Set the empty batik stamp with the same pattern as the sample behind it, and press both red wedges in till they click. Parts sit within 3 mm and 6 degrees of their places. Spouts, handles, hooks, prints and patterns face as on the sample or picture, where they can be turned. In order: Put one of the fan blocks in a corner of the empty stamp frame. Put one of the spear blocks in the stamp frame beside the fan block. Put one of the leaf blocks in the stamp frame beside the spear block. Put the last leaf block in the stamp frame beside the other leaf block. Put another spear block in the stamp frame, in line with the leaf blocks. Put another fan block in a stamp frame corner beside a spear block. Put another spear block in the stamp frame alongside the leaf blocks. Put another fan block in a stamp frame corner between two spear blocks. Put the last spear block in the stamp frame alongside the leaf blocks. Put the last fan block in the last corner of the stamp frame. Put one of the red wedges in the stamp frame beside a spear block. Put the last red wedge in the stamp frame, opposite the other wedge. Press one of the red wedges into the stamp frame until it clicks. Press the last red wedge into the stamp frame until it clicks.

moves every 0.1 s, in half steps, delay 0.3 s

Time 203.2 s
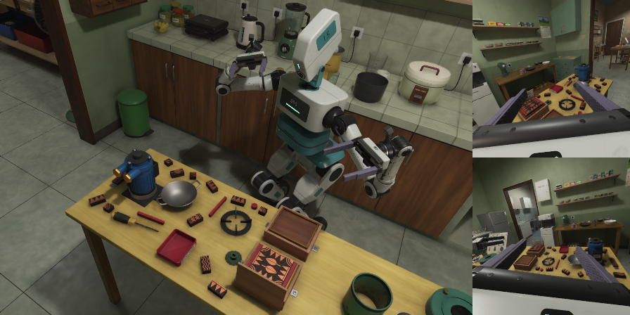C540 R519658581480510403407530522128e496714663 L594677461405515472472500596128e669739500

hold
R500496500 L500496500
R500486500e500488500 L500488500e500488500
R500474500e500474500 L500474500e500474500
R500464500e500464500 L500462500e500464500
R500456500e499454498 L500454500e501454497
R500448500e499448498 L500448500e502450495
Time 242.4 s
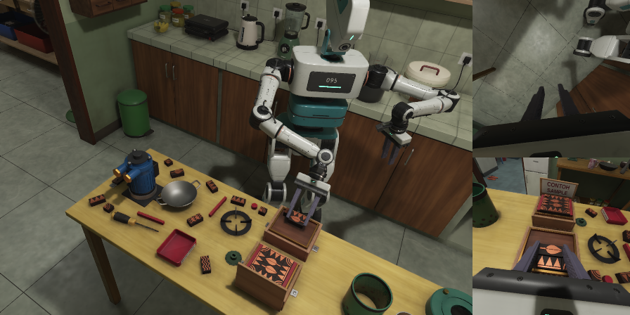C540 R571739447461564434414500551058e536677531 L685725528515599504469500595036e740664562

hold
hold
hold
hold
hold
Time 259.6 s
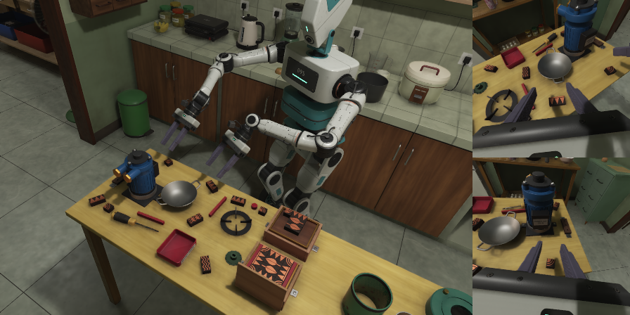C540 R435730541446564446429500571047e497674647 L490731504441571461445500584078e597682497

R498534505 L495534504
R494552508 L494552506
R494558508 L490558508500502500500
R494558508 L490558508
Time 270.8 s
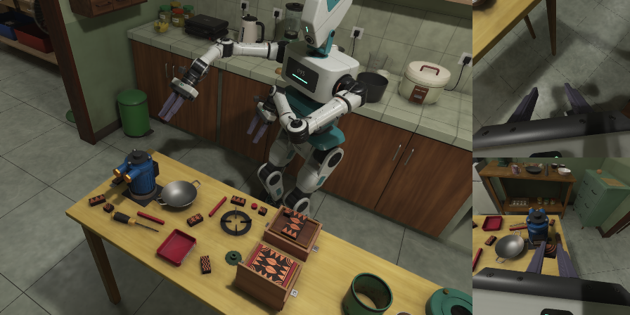C540 R434694543446564445429500570028e495656651 L535746590464592488468500595070e573686524

L500500500
hold
hold
B506500502
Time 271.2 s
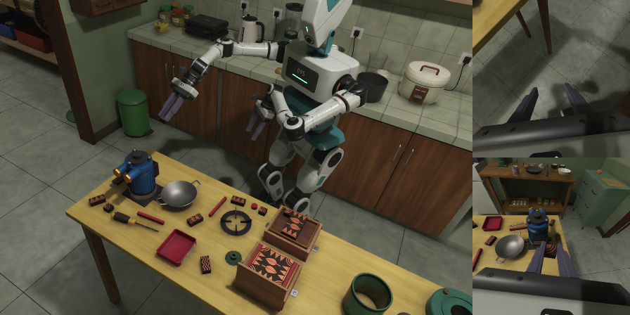C540 R434694543446564445429500570028e495656651 L535747594464593489470500595070e572687527

B516500504
B527500507
B537500510
B546501513
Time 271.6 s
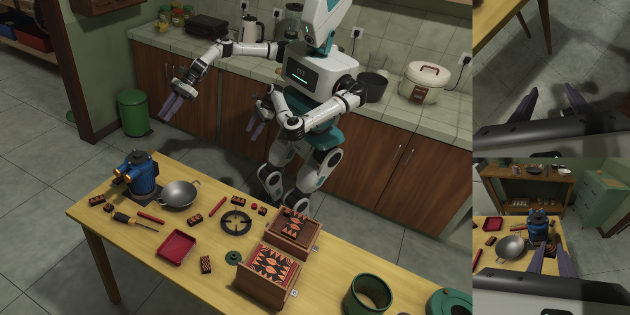C540 R432693541447564445428500570028e492656649 L533746592464592489470500595070e570687525

B553501515
B559501516
B563501517
B566501518
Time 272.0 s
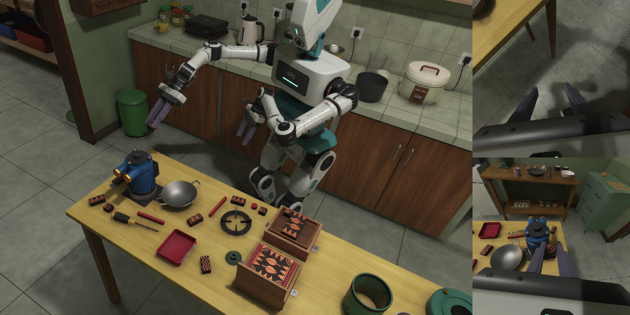C540 R419693523449564443426500567028e475656633 L517747578464593487466500594070e557687513

B566501518
B564501518
B560501517
B555501515
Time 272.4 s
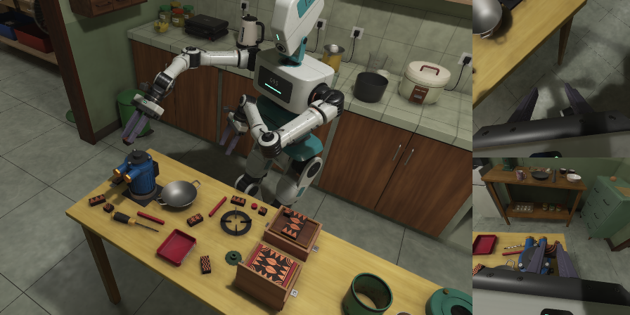C540 R400694496452564440422500563028e451656609 L496747556465593486461500592070e539687494

B548501513
B540500511
B530500508
L501498502 B519500505
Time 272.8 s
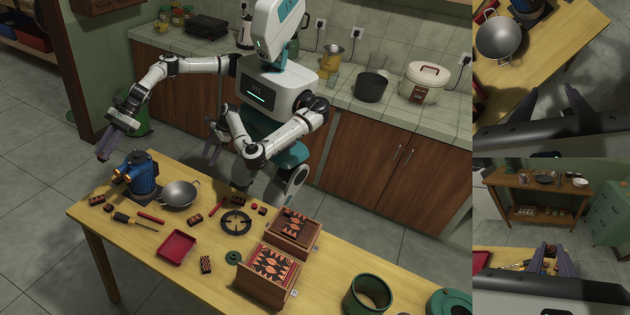C540 R386694472455564438419500559028e431656587 L478747537466593484457500590070e525687476

B508500503
B501500505
B499500514
B500500526
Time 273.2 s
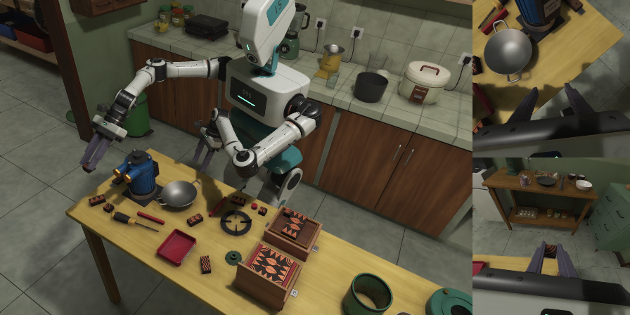C540 R380694463456564437418500557028e424656579 L472747529466593484455499589070e520687469

R502502495 B501500538
L501500497 B501500548
R501500497501500502500 B500500557
B500500564
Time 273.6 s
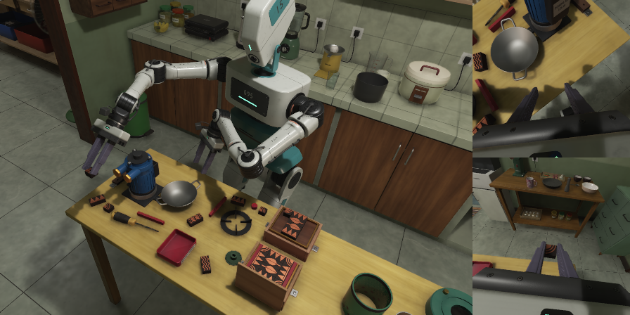C540 R389694451461564434414501551028e423656570 L475747524467593481449500586070e527687468

R502498499 B500500570
R502498499 B500500574
B500500576
R502500499 B500500576
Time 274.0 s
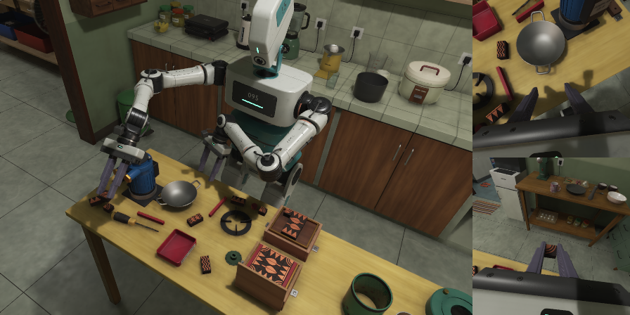C540 R414694422474564428406500534028e425656546 L484747510472593475433500574070e546687465

B500500575
R500500500 B500500571
B500500566
L500500500 B500500559
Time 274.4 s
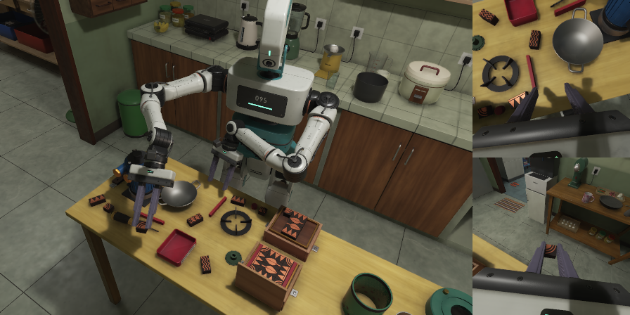C540 R451694395491564424401500511028e433656517 L499747497478593469418499557070e569687468

B500500551
R498500501 B500500541
R496500501 B500500530
B500500519
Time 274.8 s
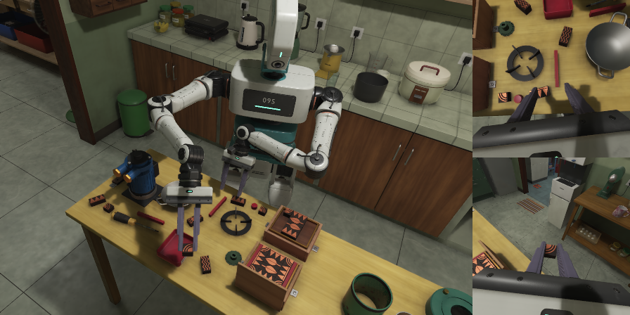C540 R484694380505564424400500493028e444656497 L512747489484593466409499541070e587687473

L498500501
R496500501
hold
hold
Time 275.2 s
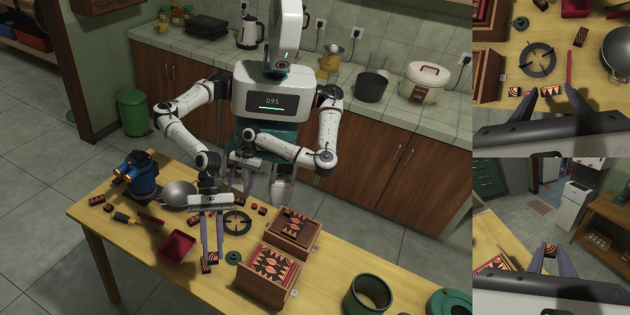C540 R495694376510564424401500486028e448656490 L517747487486593465406499535070e592687476

hold
R514504510500496500500 L511494488498502501500
R529508522500492500500 L521486476496504501500
R543510532500488500500 L532478464494506502500
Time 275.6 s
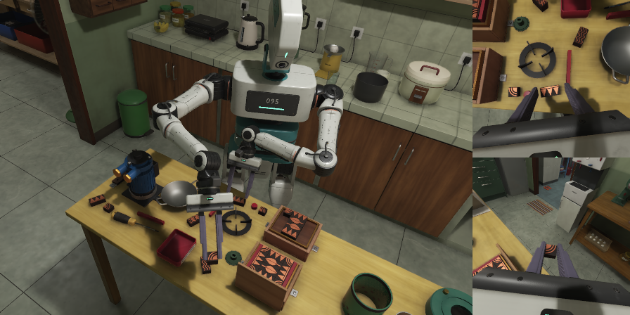C540 R494694376510564424401500486028e447656491 L517747487486593465406500535070e592687476

R554512540500486500500 L539474455494508502500
R566516549500482500500 L550468444492510503500
R575520557502478499500 L559464439491512505500
R581524561502478499500 L565460437489512506500
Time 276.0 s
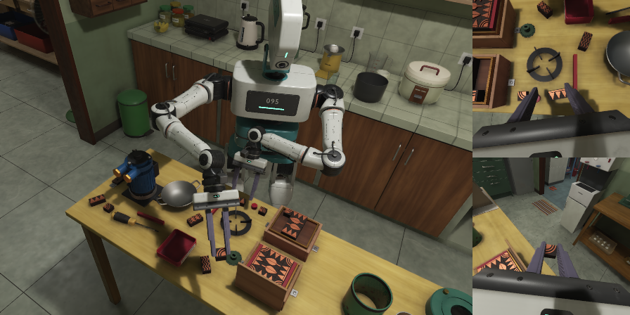C540 R503696383516564425402500478028e445657492 L523742479484591462408500539070e602683473

R585524561500478500500 L571460437489512504500
R586526563500476500500e504508494 L577462441489514504500
R586528565502476499500e509508495 L582466448489514506500
R584528566502476499500e509514495 L587472457489514506500
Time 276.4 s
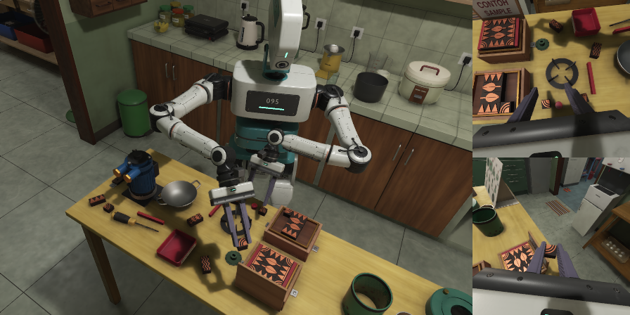C540 R521701396528564429407499463028e444660493 L537734466476587457412500547070e625676473

R584528564500476500500e516512490 L592478461489514506500
R583530562500476500500 L596482471489514506500e626478594
R583532562500478500500 L599484480492512507500e614472608
R582534565500478500500 L602488488492512507500
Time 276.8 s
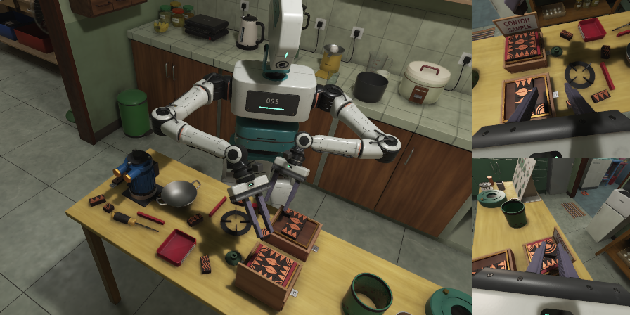C540 R539707410541564435415500447028e447662491 L556727456467582453418500557070e653671486

R580538565502476499500 L602490496490512508500
R581538563502476499500 L603492502492512507500
R581536563500478500500 L603494509493514505500
R579538563500478500500 L602496513491514505500
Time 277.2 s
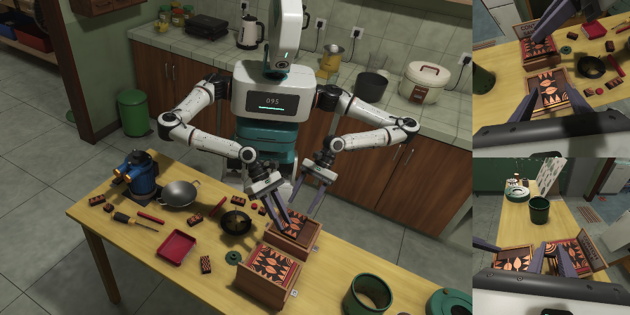C540 R558714424551565443426500433028e453666488 L578724453458576451424499565070e676665513

R577538562499478498500 L601494516492512507500
R573538557499480498500e543522489 L594494516494510506500
R565536552500482500500 L586496517494510506500
R553532543500484500500 L569498514495508504500e497496565
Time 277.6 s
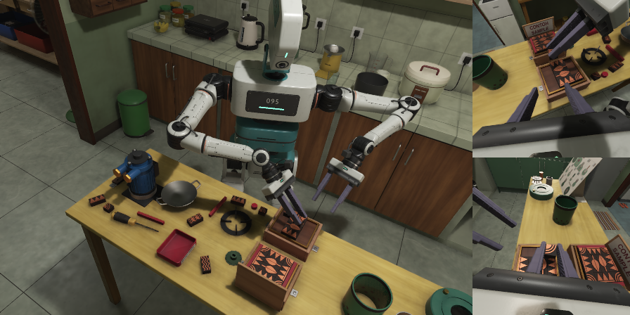C540 R576723438560564453439500421028e461673485 L600723456449571451431500572070e685660543

R539528533502488499500 L551496512497506503500
R519516517 L526498508498506501500
R506504504500498500500
L500502500500500500500
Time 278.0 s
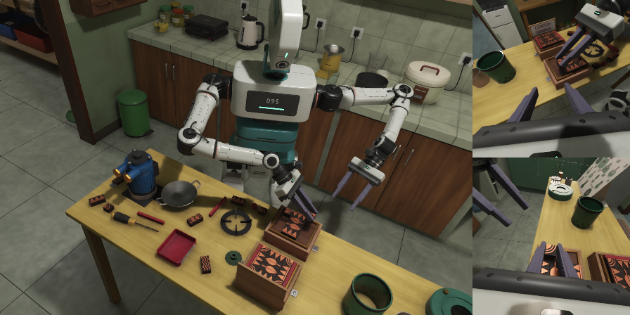C540 R588730448566564460448500414028e469677484 L616722459444567452435500576070e684658558

hold
hold
R497516499
R497530497
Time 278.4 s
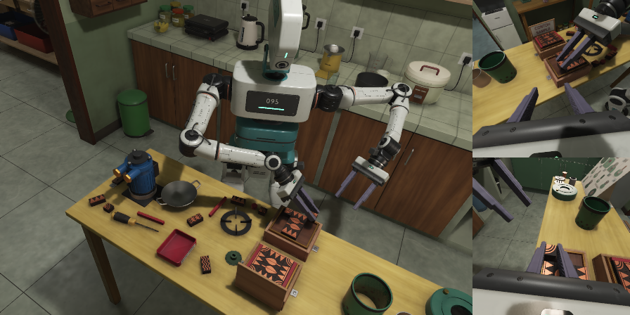C540 R588731448566564461449500414028e470677484 L617722459443567452435500576070e684658558

R496528499
R496518501
R496516501
R498518501
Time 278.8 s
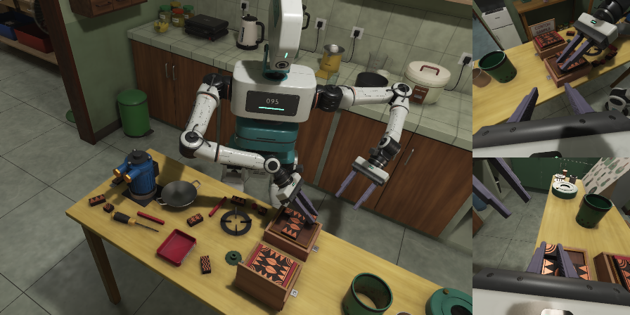C540 R588735448566564461449500414028e470681485 L617722459443567452435500576070e684658558

R500518500
R500514500498500501510
R500506500498500501507
R501502502
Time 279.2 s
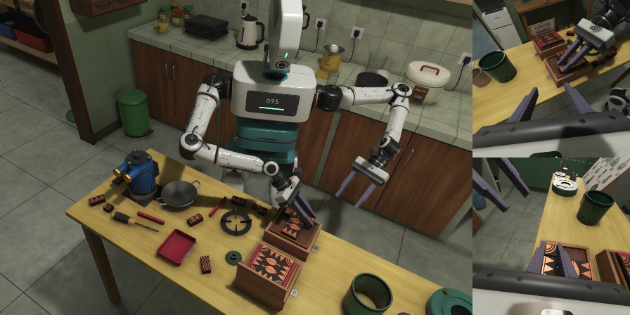C540 R587739448566564461449500414028e470683485 L617722459443567452435500576070e684658558

hold
hold
hold
hold
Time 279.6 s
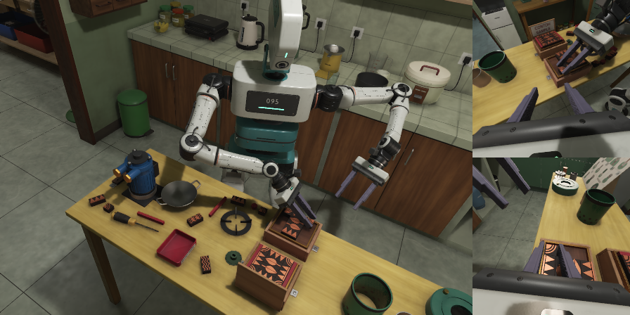C540 R587740448566564460449499414035e470684486 L617722459443567452435500576070e684658558

hold
R497482499e496480495 L491500499
R494466500 L482500496502498499500
R475460502503500503500 L475500494501498497500
R453464506504500505512 L470500493501496497500
R431470507504500505500 L465502491503496497500
R412478509505500507500e426460519 L459502491503496497500
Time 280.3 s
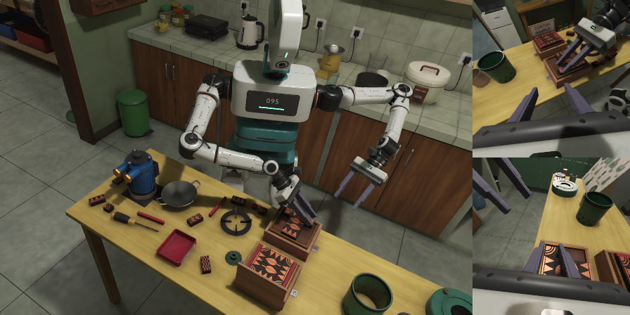C540 R586735448566564461449500414035e467679485 L615722458444567452435500576070e684658556

R400480512505500509500e418448526 L454502491503494497500
R396482513505500509500e419448535 L452502489503494497500
R396482513505500509500 L452502491503494497500
R394484512506500511500 L452502491503494497500
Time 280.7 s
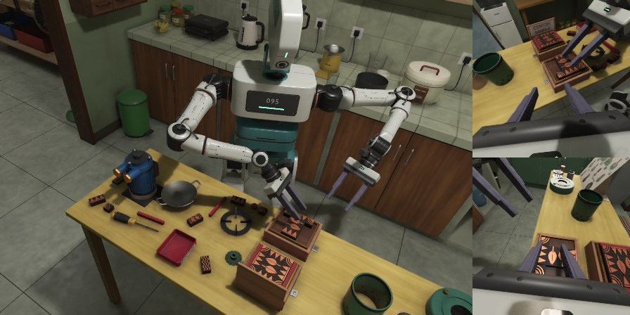C540 R570729450562569462449500414047e452670489 L606723457447570452433500574070e685659547

R394482512508500510500 L451502492503492497500
R395482513508500510500e431464562 L452502491505492496500
R395484513506500511500e435468567 L453504493505494496500
R394484512506500511500e443474568 L453504493503494497500
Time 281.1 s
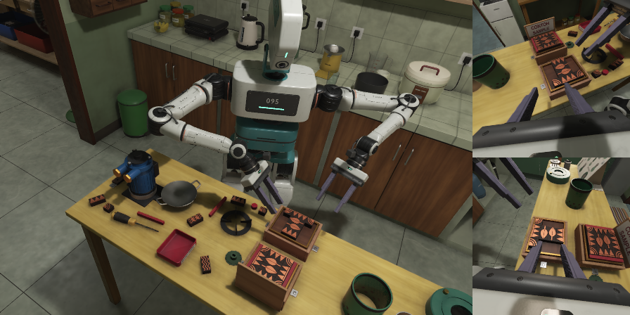C540 R547725453557574465448499414047e435661500 L596723454451572451429500571070e684661535

R396482511505498509500e447484573 L451502494503494497500
R394484512505498509500e452488576 L450502496503494497500
R392486512508500510500 L451504498503492497500
R394484512508500510500 L451504500505492496500
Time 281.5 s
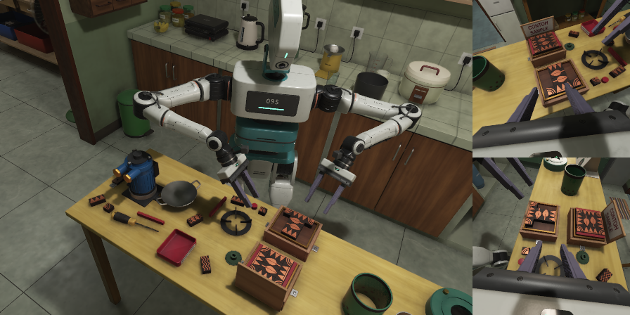C540 R524720456552579468448499414047e422655515 L585724453456575451426500567070e680665520

R394486512506500511500 L452506502505494496500e459506432
R394486512506500511500 L452506502505494496500
R394484512506500511500 L453506504503494497500
R392486512505500509500 L453508506505492496500
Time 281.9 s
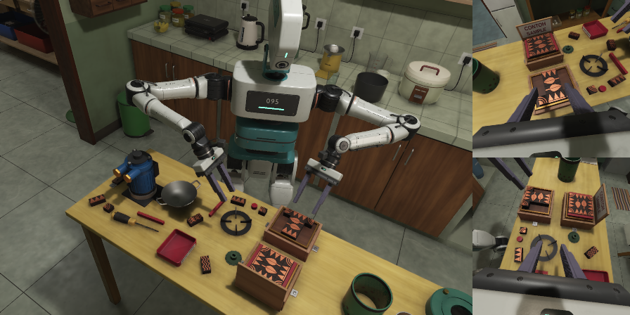C540 R500717459547584472449500414047e414655532 L574725453460578451422500563070e672667505

R394488512505500509500 L452508508505492496500
R394488512506500511500 L453508510505494496500
R394488512506500511500 L453508512506494498500
R394488512506502511500 L454508514506492498500
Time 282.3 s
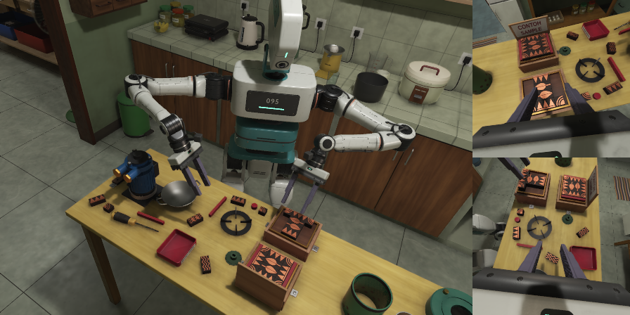C540 R477714462541587475449500414047e410657545 L564726454466581452419500559070e660670491

R392488512506502511500 L455510516505492496500e439506458
R392490512506500511500 L455510518505494496500e436504463
R394490512506500511500 L457510521505494496500e440508468
R394490512506500511500 L460514525505492496500e440514472
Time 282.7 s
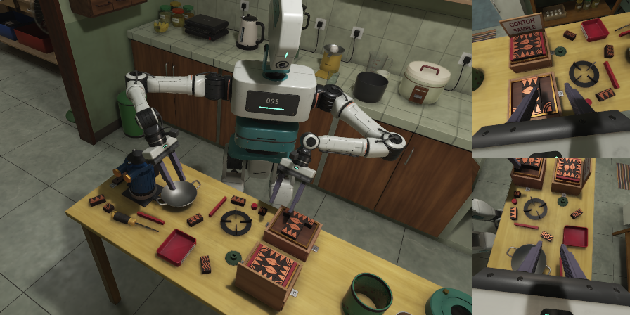C540 R453711464535591478448500414047e409658552 L553728456470583454416500554070e647672481

R392490512506500511500 L461516526506492498500e437512477
R392492512506500511500 L461518526506494498500
R394496512506500511500 L463520528506494498500
R394502512506500511500 L465522527504494499500
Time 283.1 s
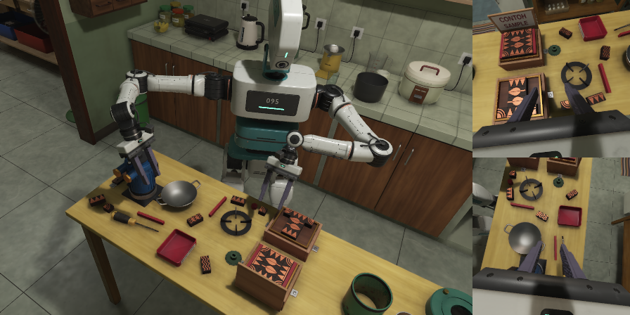C540 R430709467529594483449500414047e409658553 L544731461475586455413500549070e633675475

R394506512506500511500 L466522529503494497500
R394508512506502511500 L466522529505494496500
R392512512506502511500 L466524531506494498500
R400522510506500511500e508488468 L469522532506494498500
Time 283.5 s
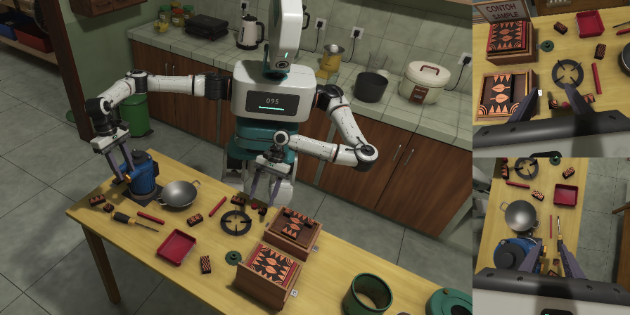C540 R406708470522597487449500414047e410657550 L536735467478588457411500545070e620678473

R432554505e505498477 L469522534506494498500
R465586502500500506500e500510494 L469522534506494498500
R485604501 L469522534504494499500
R496604499 L469522534504494499500
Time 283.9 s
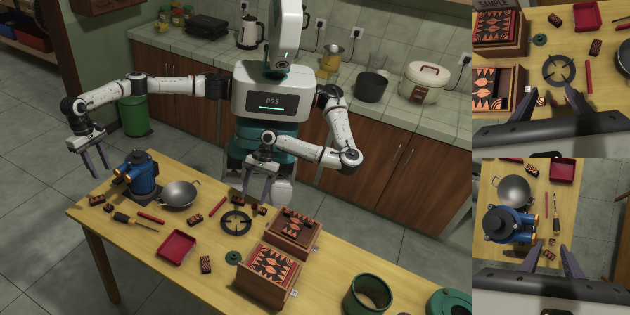C540 R384712473517598490449500414047e411656544 L529740474483590460409500540070e608683473

R499600498 L471522531506494498500
R499590498 L474520528506494498500
R500574500 L481516524504496499500
R500554500500500500500 L486510520503496501500
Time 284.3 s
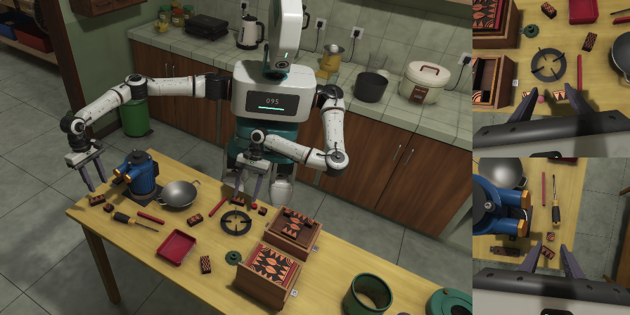C540 R381734473515598491449500414047e411660543 L522745482486592462407500536070e598687475

R500528500 L491506512
R500510500
hold
hold
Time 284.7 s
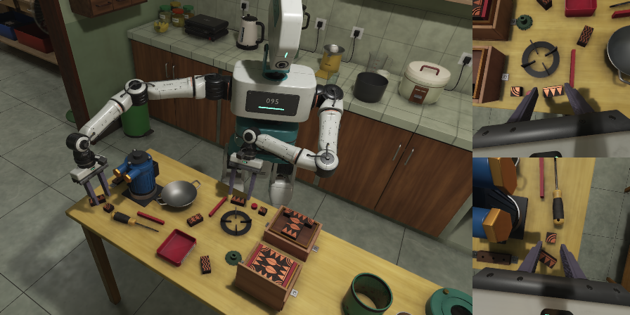C540 R381749473515598491449500414047e411663540 L518748487488593464405500532070e593690477

L502512499
L502524499
L502530499
L500528500
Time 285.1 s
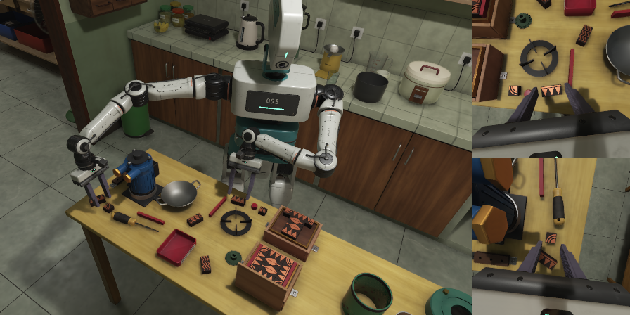C540 R381749473515598491449500414047e411663540 L518749487487593464405500533070e593690477

L501520502
L500512500
L500506500
hold
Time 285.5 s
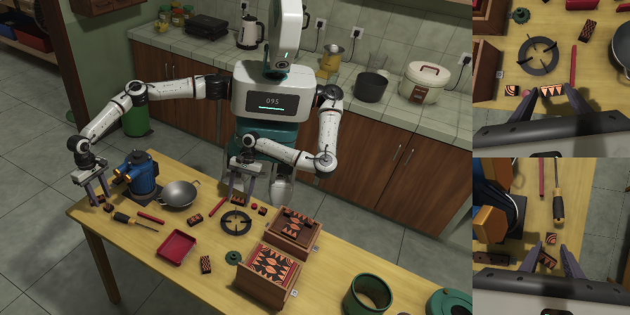C540 R381749473515598491449500414047e411663540 L518755487488593464405500533070e594692478

hold
L500500500500502500460
L500500500500502500460
L500500500500500500460
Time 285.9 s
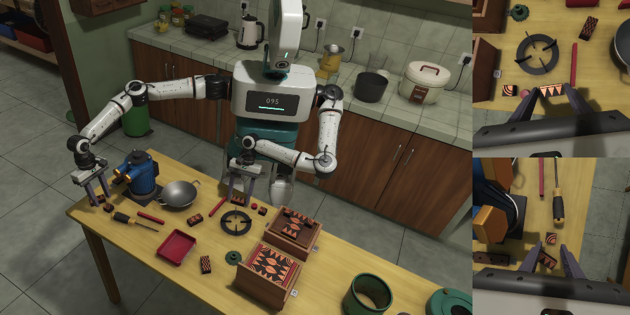C540 R381749473515598491449500414047e411663540 L518756487488593464405500533070e594693478

hold
hold
L500500500500500500460
L500500500500500500490
